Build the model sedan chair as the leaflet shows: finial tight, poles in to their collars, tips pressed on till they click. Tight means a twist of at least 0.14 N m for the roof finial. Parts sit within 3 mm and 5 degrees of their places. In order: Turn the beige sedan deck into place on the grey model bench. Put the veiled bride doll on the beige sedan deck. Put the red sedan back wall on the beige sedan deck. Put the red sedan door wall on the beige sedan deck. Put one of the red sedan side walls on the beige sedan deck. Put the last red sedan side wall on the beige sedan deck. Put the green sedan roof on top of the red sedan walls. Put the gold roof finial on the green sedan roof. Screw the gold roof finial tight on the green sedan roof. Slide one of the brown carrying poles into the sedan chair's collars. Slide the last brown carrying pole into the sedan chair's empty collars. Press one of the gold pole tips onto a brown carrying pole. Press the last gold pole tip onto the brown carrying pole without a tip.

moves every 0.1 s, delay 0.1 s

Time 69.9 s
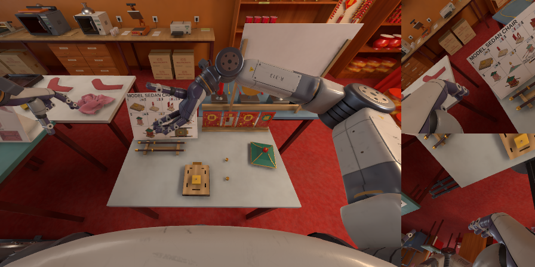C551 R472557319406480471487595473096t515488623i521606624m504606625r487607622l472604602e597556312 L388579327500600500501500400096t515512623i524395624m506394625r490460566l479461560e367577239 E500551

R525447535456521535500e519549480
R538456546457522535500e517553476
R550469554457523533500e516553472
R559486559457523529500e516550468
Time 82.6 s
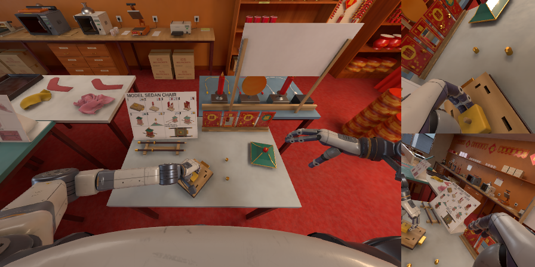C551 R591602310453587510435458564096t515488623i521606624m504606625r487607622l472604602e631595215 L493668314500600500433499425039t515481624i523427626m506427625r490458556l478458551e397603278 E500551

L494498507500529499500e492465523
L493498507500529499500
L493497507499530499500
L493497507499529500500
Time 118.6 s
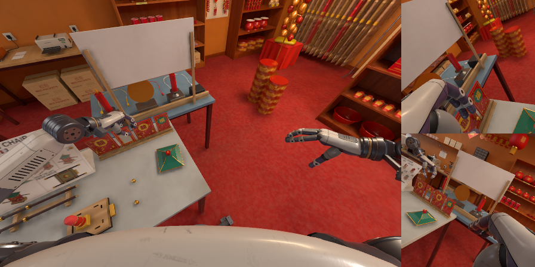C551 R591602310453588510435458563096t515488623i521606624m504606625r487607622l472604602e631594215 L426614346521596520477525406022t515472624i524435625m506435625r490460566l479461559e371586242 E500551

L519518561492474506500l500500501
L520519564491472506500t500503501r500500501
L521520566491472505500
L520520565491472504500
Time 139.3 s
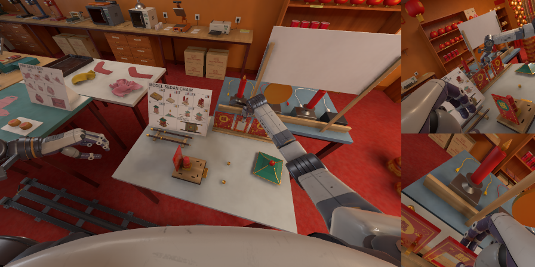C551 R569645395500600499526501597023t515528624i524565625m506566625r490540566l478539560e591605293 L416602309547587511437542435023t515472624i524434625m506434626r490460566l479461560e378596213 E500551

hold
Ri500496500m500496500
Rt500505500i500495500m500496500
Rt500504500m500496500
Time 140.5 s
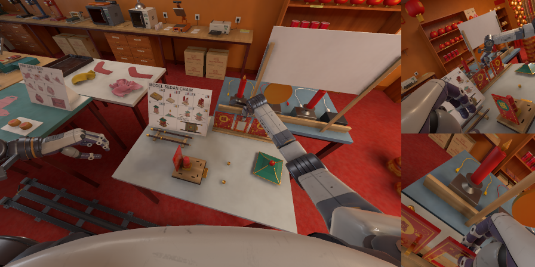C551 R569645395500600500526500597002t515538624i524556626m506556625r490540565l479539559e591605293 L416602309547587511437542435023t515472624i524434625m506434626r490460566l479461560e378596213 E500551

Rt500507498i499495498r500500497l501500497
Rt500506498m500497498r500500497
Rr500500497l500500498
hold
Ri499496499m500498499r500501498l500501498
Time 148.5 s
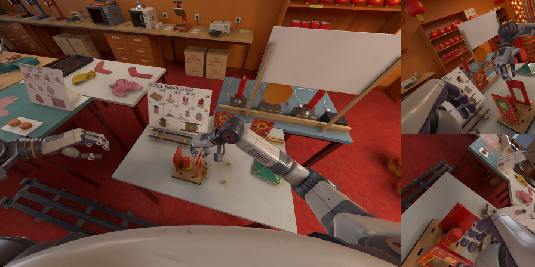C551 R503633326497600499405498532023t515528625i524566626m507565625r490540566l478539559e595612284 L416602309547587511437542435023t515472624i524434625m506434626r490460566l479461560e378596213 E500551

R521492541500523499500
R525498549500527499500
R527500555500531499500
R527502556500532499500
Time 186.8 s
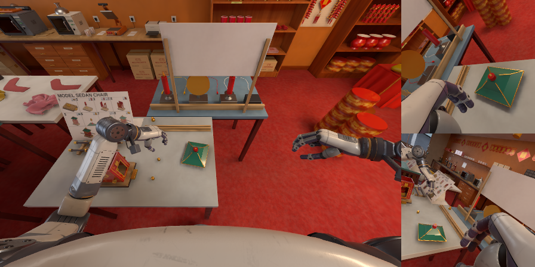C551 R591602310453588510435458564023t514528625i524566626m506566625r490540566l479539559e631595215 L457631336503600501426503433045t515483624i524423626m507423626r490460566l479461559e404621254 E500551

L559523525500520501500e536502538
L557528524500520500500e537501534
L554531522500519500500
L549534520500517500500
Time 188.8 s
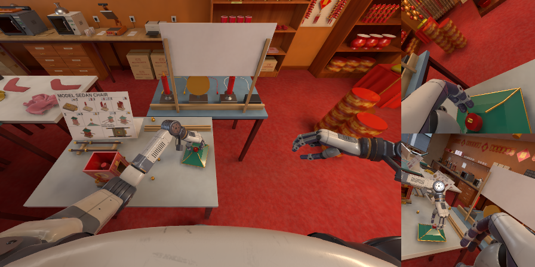C551 R591602310453587510436458564023t514528625i524566626m506566625r490540566l479539559e631595215 L496664352500600500404500473045t515483624i524423626m507423626r490460566l479461559e432622278 E500551

L500501500
hold
Lt500494500i500506500m500506500
hold
Li500506500m500506500
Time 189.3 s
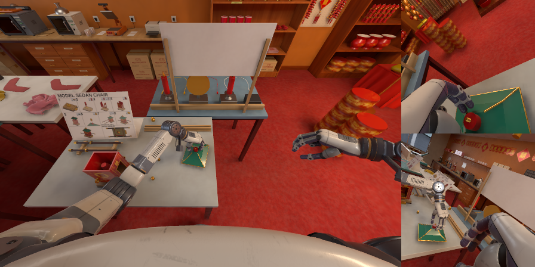C551 R591602310453588510436458564023t514528625i524566626m506566625r490540566l479539559e631595215 L496664352500600500404500473040t515481624i524426626m507426626r490460566l479461559e432623278 E500551

Lt500496500i500506500m500506500
Lt500496500i500506500m500506500
Li500506499m500506499
Lt500496500i500506499m500506499
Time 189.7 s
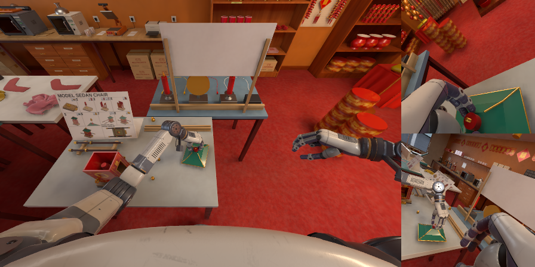C551 R591602310453588510435458564023t514528625i524566626m506566625r490540566l479539559e631595215 L496664352500600500404500473026t515475624i524434626m507434626r490460566l479461559e432622278 E500551

Lt500496500i500506500m500506500
Lt500496500i500499500
Lt500498500i500500499m499500500
Lt501493498i499502499m499502498r500500498l500500499
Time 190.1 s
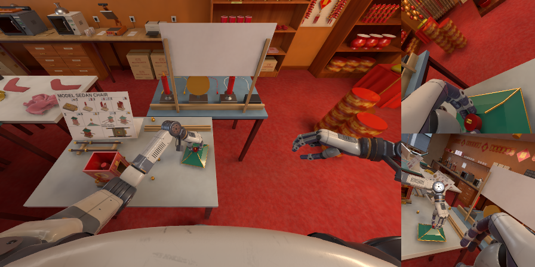C551 R591602310453587510436458564023t514528625i524566626m506566625r490540566l479539559e631595215 L496664352500600500404500473021t515473625i524436626m507437626r490460566l479461559e432622278 E500551

Lr500500497l500500497
Lt500495499
Lt500495499r500500497
Li500503499r500500497l501499498
Lt500493498i500504499m500504499l501499498
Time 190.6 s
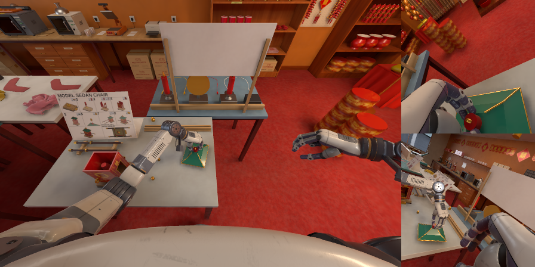C551 R591602310453588510436458564023t514528625i524566626m506566625r490540566l479539559e631595215 L496664352500600500404500473020t515472624i523436625m506437625r490460563l479461557e432622278 E500551

Lr500500497l501499498
Lt500492498l500500498
L500496500i499504499r500499497l500500498
L498490499500499500500l500500498
L490474497501493500500i499505499l500499498
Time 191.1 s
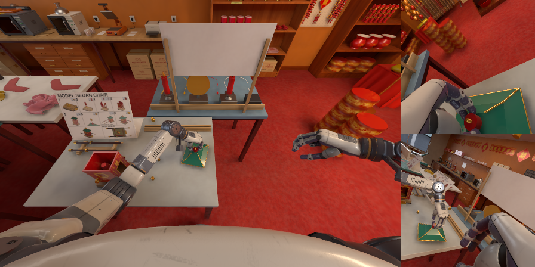C551 R591602310453588510436458564023t514528625i524566626m506566625r490540566l479539559e631595215 L496664352500600500404500473020t515472624i524437625m506438625r490460559l479460553e432622278 E500551

L479460494500486500500m500504498r500499499
L469448491500479499500t501491498r500499499
L463445488500475499500t501490498m500505498l500499499e477503483
L461445487500474500500r500499499e479502484
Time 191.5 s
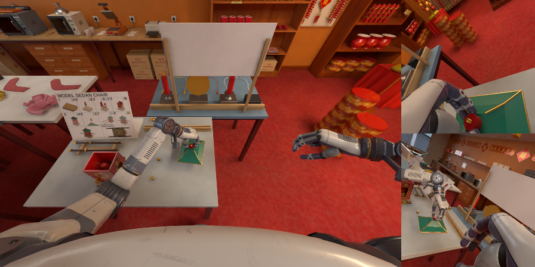C551 R591602310453587510436458564023t514528625i524566626m506566625r490540566l479539559e631595215 L489651350500600500409500458019t514472624i524437625m506438625r490459557l478459552e425623274 E500551

L459446487499473500500e481499488
L456449488499473500500e480496491
L453454486499473500500e480496491
L447461484499473501500e479496488
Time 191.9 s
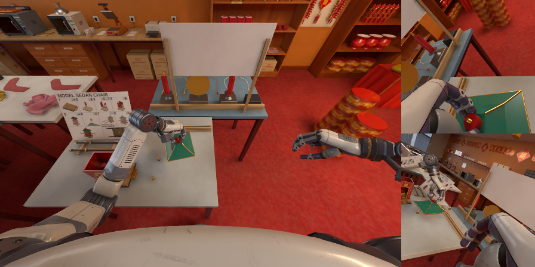C551 R591602310453587510436457564023t514528625i524566626m506566625r490540566l479539559e631595215 L473630344501600501430501429019t514471624i524437626m506438625r490458556l478458551e418623268 E500551

L442468483499473501500e477496484
L438478482499473500500e476497477
L436486481499473500500e475498472
L435494480499473500500e478499467
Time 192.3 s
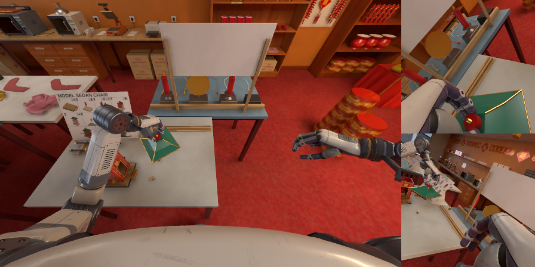C551 R591602310453587510436457564023t514528625i524566626m506566625r490540566l479539559e631595215 L451617338501600501460501408019t514471624i524437626m506438625r490458556l478458551e409622262 E500551

L433497480499473501500e481499464
L433500480499473501500e485499464
L432500481499473501500e488499466
L432501480499472500500e490499469
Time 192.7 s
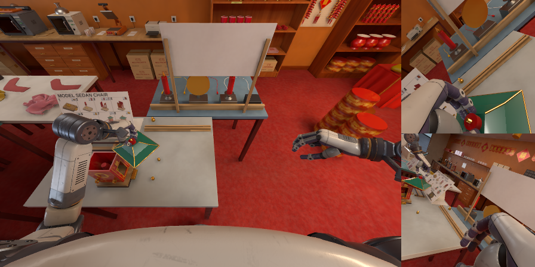C551 R591602310453587511436457564023t514528625i524566626m506566625r490540566l479539559e631595215 L427615330501600501494501400019t514471624i524437626m506438625r490458556l478458551e402621248 E500551

L433501481499473500500e493499472
L438504482499475501500e496500475
L446506484500479501500t501491498i499506498r499499499e499501479
L459510488500484501500
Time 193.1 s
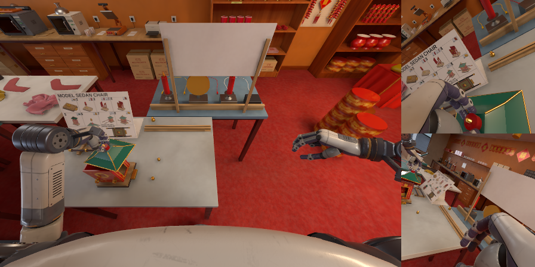C551 R591602310453587510436457564023t514528625i524566626m506566625r490540566l479539559e631595215 L401616322501600501530500405019t514471624i524437626m506438625r490458556l478458551e399621237 E500551

L472512492499489500500
L485511496499494501500
L494509499
hold
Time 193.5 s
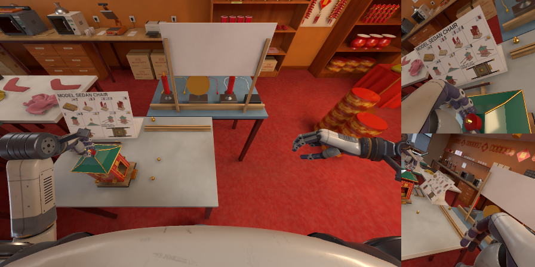C551 R591602310453587510436458564023t514528625i524566626m506566625r490540566l479539559e631595215 L389619319501600500545500411019t514472624i524437625m506438625r490457556l478458551e400622232 E500551

L501501500500500500500
hold
hold
hold
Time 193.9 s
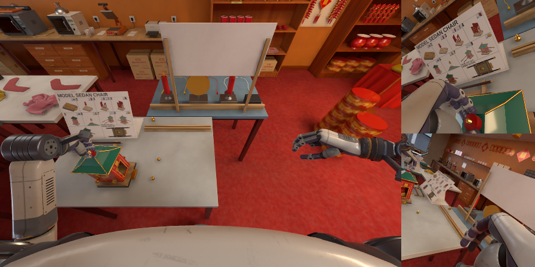C551 R591602310453588510435458564023t514528625i524566626m506566625r490540566l479539559e631595215 L389621319500600500546500411019t514472624i524437625m506438625r490457556l478458551e401622231 E500551

L499501501500498499500
L498503502500496498500
L498504502
L498502501501498499500
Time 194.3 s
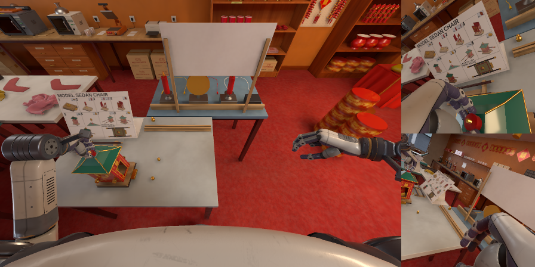C551 R591602310453588510435458564023t514528625i524566626m506566625r490540566l479539559e631595215 L389621319502600500548499412019t514472624i524437625m506438625r490457556l478458551e401622231 E500551

L499501500
hold
hold
hold
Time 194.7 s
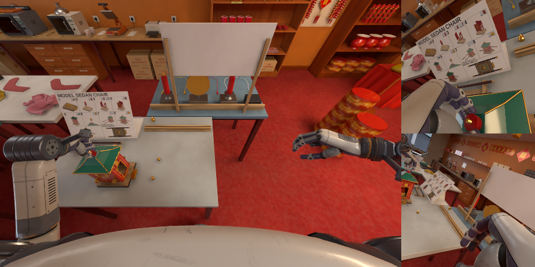C551 R591602310453588510435458564023t514528625i524566626m506566625r490540566l479539559e631595215 L388622319503600501549500413019t514472624i524437625m506438625r490457556l478458551e402623231 E500551

L501500499499500500500
L501501499
L501502499499500501500
L501504499
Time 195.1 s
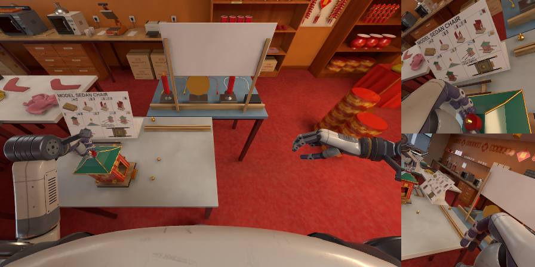C551 R591602310453588510435458564023t514528625i524566626m506566625r490540566l479539559e631595215 L388622319503600500549499413019t514472624i524437625m506438625r490457556l478458551e402623231 E500551

L501505499
L500505500
L500505500m500503499
L500504500
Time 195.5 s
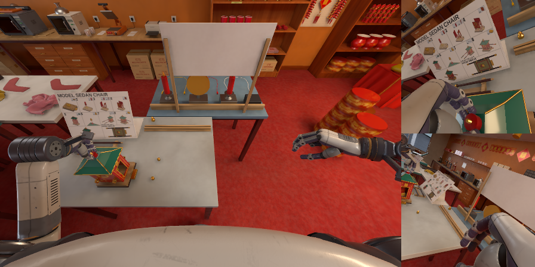C551 R591602310453588510435458564023t514528625i524566626m506566625r490540566l479539559e631595215 L388624319502600500549499413019t514472624i524437625m506438625r490457556l478458551e402623230 E500551

hold
L500501500
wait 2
L500501500t501493498i499504499
Lt500498500i500501500m500501500
Lt500501500i500499500m500499500
Lt500503500i500497500m500497500
Lt500505500i500495500m500495500
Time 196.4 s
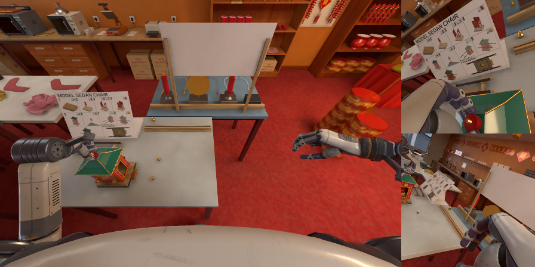C551 R591602310453587510436458564023t514528625i524566626m506566625r490540566l479539559e631595215 L388625319502600500549499413021t514473625i524437625m506438625r490457556l478458551e403623230 E500551

Lt501513500i500486500m500484500r500502504l501502503
Lt501509500i500488500m500487500r500501504l500501503
Li500492500m500491500r500502507l500501504
Ll500501502
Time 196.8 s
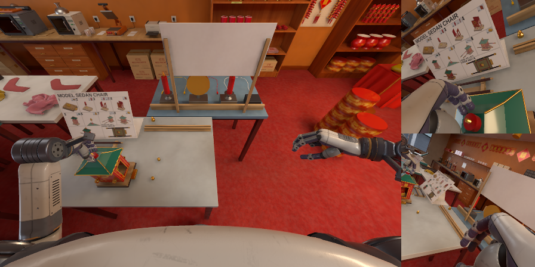C551 R591602310453587510436458564023t514528625i524566626m506566625r490540566l479539559e631595215 L388625319502600500549499413045t515484625i524424625m506423625r490459559l478459553e403623229 E500551

Lr500500504l501502504
Lr500500502
Lr500500502l501501503
Lr500500502
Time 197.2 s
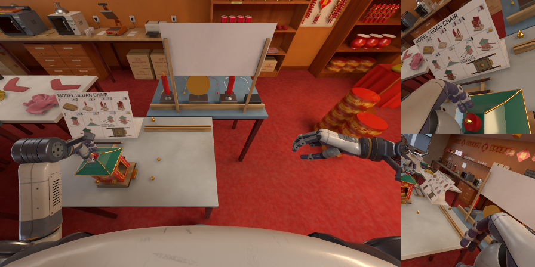C551 R591602310453588510435458564023t514528625i524566626m506566625r490540566l479539559e631595215 L388625319502600500549499413046t515484624i524423625m506423625r490459564l479461557e403623229 E500551

Lr500500502l500500502
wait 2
L500484500
L500468500
L501462499502504500500
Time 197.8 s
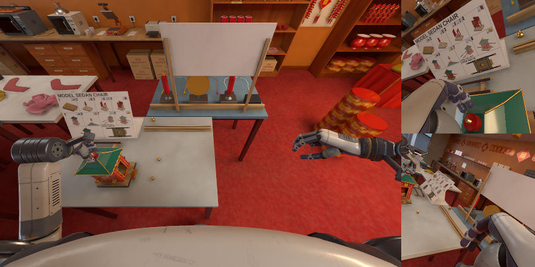C551 R591602310453588510435458564023t514528625i524566626m506566625r490540566l479539559e631595215 L389624319502600500549499413046t515484624i524423625m506423625r490459566l478461560e402623230 E500551

L505471497503508499500
L509480495505514499500
L513484494507519499500
L516489492509524498500
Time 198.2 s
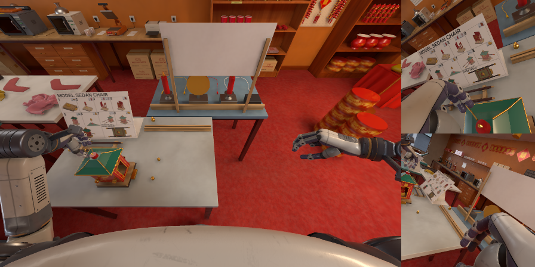C551 R591602310453588510435458564023t514528625i524566626m506566625r490540566l479539559e631595215 L390612318502600504541502409046t515484624i524423625m506423625r490459566l478461560e398621234 E500551

L518492491509526497500
L519493491510528496500
L519493491510529495500
L519494491510529494500
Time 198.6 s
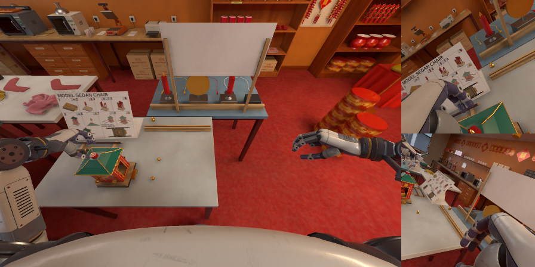C551 R591602310453587510436458564023t514528625i524566626m506566625r490540566l479539559e631595215 L397608315508599514509513401046t515484624i524423625m506423625r490459566l478461560e401622228 E500551

L519494492509528493500
L519494492508528492500e503502503
L518494493507529492500e501501508
L518494493506529491500
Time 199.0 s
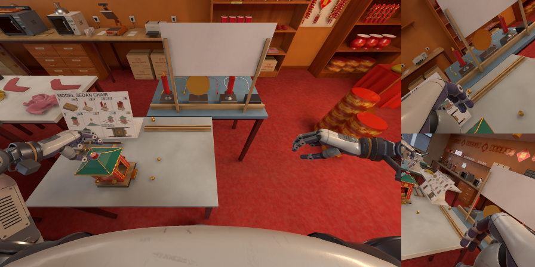C551 R591602310453587510436458564023t514528625i524566626m506566625r490540566l479539559e631595215 L405605312523595520473526407046t515484624i524423625m506423625r490459566l478461560e403623226 E500551

L517494493505528491500
L515494494504524491500e489494506
L513495495503521493500e485490501
L510497497502515495500e488491499
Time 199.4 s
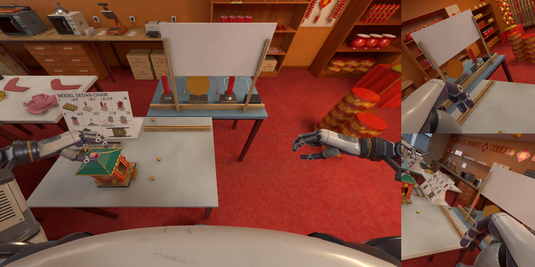C551 R591602310453587510436458564023t514528625i524566626m506566625r490540566l479539559e631595215 L412603309540590516445537425046t515484624i524423625m506423625r490459566l478461560e401622230 E500551

L507498498501510496500
hold
hold
hold
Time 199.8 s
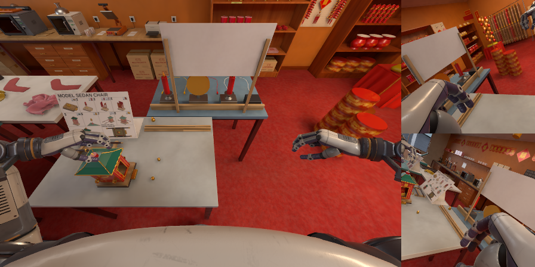C551 R591602310453588510435458564023t514528625i524566626m506566625r490540566l479539559e631595215 L416602308547587511437542435046t515484624i524423625m506423625r490459566l478461560e398620230 E500551

hold
B500505506
B500513516
B500522529
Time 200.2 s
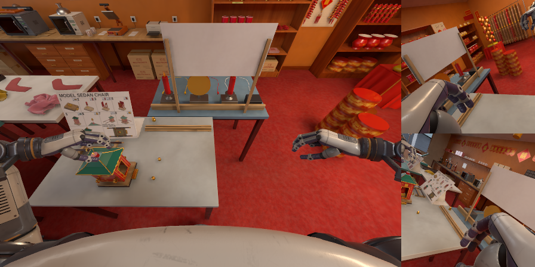C551 R591602310452587510436457564023t514528625i524566626m506566625r490540566l479539559e630595214 L415602308547588511437542435046t515484624i524423625m506423625r490459566l478461560e397620231 E500551

B501531540
B502540550
B503548559
B506554567
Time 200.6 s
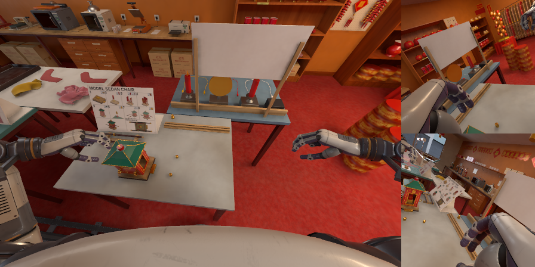C551 R591602310453587510436458564023t514528625i524566626m506566625r490540566l479539559e633595212 L416602308547588511437542435046t515484624i524423625m506423625r490459566l478461560e400620232 E500551

B510560574
B513564578
B517564580
B522563581
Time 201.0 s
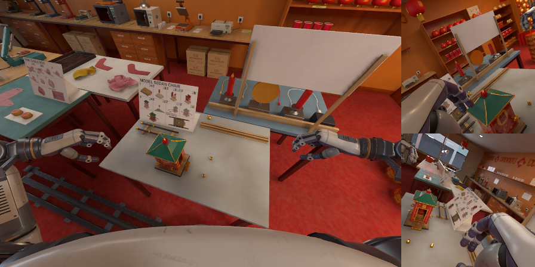C552 R591602310453587510435458564023t514528625i524566626m506566625r490540566l479539559e634595210 L416602308547587511437542435046t515484624i524423625m506423625r490459566l478461560e401620232 E500551

B525561580
B526558577
B528552572
B529545566
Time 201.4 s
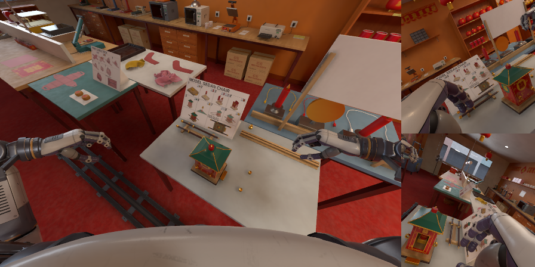C552 R591602310453588510435458564023t514528625i524566626m506566625r490540566l479539559e634595210 L416602308547587511437542435046t515484624i524423625m506423625r490459566l478461560e401620231 E500551

B527538559
B523531550
B519523538
B514516527
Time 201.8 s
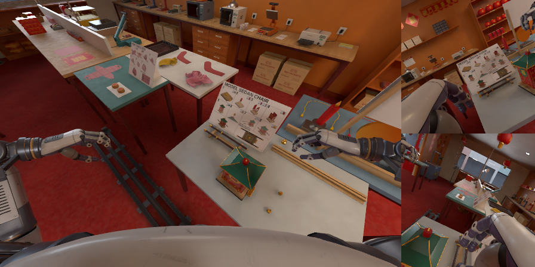C552 R592602310453588510435458564023t514528625i524566626m506566625r490540566l479539559e633595211 L416602308548587511437542435046t515484624i524423625m506423625r490459566l478461560e400620230 E500551

B508509515
hold
hold
hold
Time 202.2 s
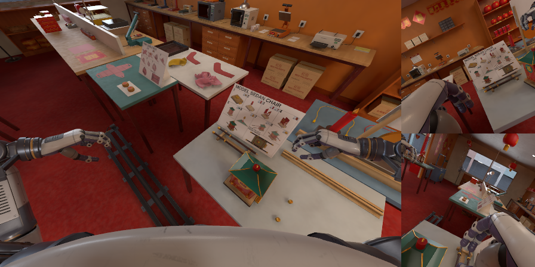C552 R592602310453588510435458564023t514528625i524566626m506566625r490540566l479539559e631595215 L416602308548587511437542435046t515484624i524423625m506423625r490459566l478461560e398620230 E500551

hold
hold
hold
hold
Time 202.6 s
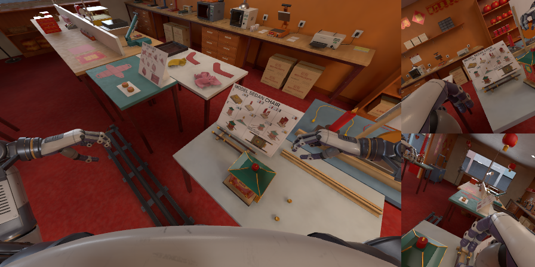C551 R591602310453588510435458564023t514528625i524566626m506566625r490540566l479539559e631595215 L416602308547587511437542435046t515484624i524423625m506423625r490459566l478461560e398620230 E500551

hold
hold
hold
hold
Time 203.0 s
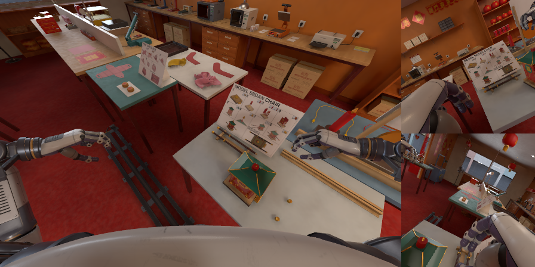C551 R591602310453587510436458564023t514528625i524566626m506566625r490540566l479539559e630595215 L416602308547587511437542435046t515484624i524423625m506423625r490459566l478461560e398620230 E500551

R515515514499508496500t501490500i500510500m500510500
R531531528497516493500
R541541537496522491500
R542542539496522490500
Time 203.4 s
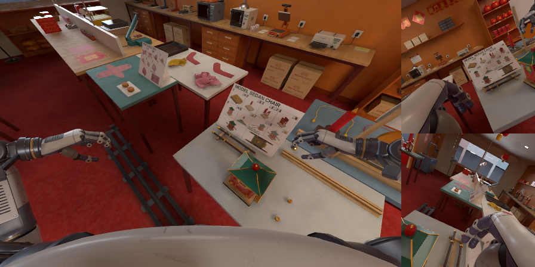C551 R599610317459590514442463573040t515519625i524574626m506575626r490540566l479539559e631595216 L416602309547587511437542435046t515484624i524423625m506423625r490459566l478461560e398620230 E500551

R542542539496522490500t500499500
R542541539495522490500e511488519
R541541538494523491500
R542541539494523491500
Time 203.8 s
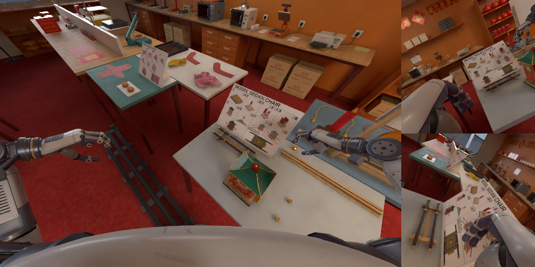C551 R615626332475595517462474589043t515517625i524576626m506576626r490540566l479539559e634592221 L416602308547587511437542435046t515484624i524423625m506423625r490459566l478461560e398620230 E500551

R542542540493523492500
R543542540493522492500
R543541540493522493500
R542542540492522493500
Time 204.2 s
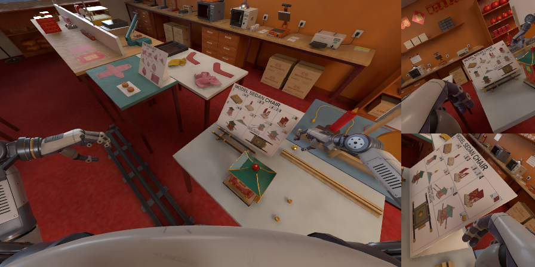C551 R632642347489599512487486598043t515517625i524576626m506576626r490540566l479539559e637589234 L416602308547588511437542435046t515484624i524423625m506423625r490459566l478461560e398620230 E500551

R540541538492522494500
R536541535492520495500
R528536528494516496500
R520531521496511497500
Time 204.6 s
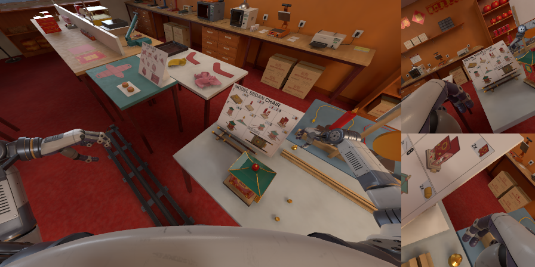C551 R648659362498600502516498599043t515517625i524576626m506576626r490540566l479539559e627599258 L416602308547588511437542435046t515484624i524423625m506423625r490459566l478461560e398620230 E500551

R511522511498506498500
R505514504499503499500
R501507501
hold
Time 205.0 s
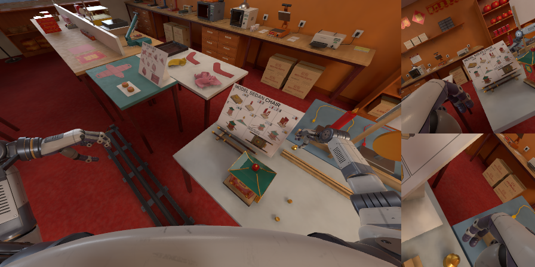C551 R651665365499600500521500598043t515517625i524576626m506576626r490540566l479539559e623601264 L416602308547587511437542435046t515484624i524423625m506423625r490459566l478461560e398620230 E500551

hold
hold
R500509500500500499500
R501517499
R501522499
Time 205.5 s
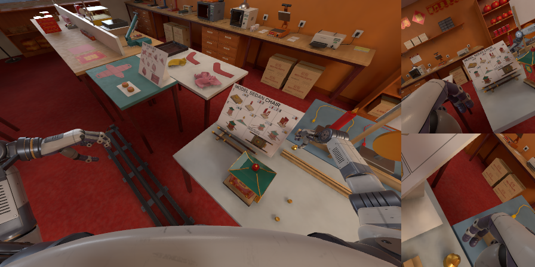C551 R651667365500600500521500598043t515517625i524576626m506576626r490540566l479539559e623601265 L416602308547587511437542435046t515484624i524423625m506423625r490459566l478461560e398620230 E500551

R501521500
R500518501
R500514500
R500509500
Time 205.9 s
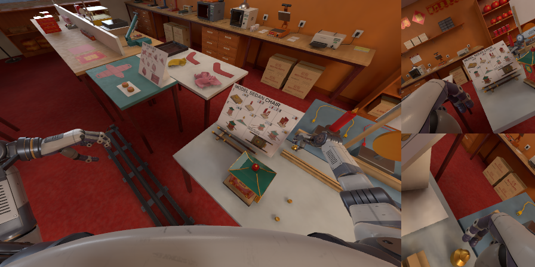C551 R651675365500600500521500598043t515517625i524576626m506576626r490540566l479539559e619603267 L416602308547587511437542435046t515484624i524423625m506423625r490459566l478461560e398620230 E500551

R500506499
R500503500
hold
hold
